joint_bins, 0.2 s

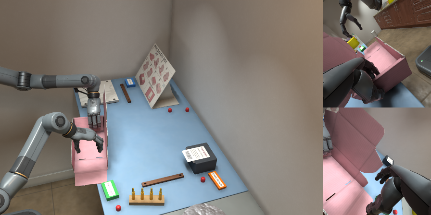R joints 18 44 -29 129 21 -86 49, 534 -176 1026, 5 0 -100, 100 3 5, 69, tips 17 4 124, 27 88 125, 6 89 124, -16 89 121. L joints 39 30 -27 76 80 -86 -70, 592 134 903, 0 -4 -100, 14 99 -4, 37, tips 17 -22 123, 26 -76 124, 6 -77 124, -15 -74 121. Torso joints 728. Base. Camera 468 -1267 2059, 27 75 -60, 95 -31 4

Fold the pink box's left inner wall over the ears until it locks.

121 118 100 135 80 143 145 160 128 129 128 128 126 128 128 126 128 128 126 128 129 128 126 128 126 128 129 86 128 128 128 128 129 128 128 129 128 128 129 127 128 128 128 128
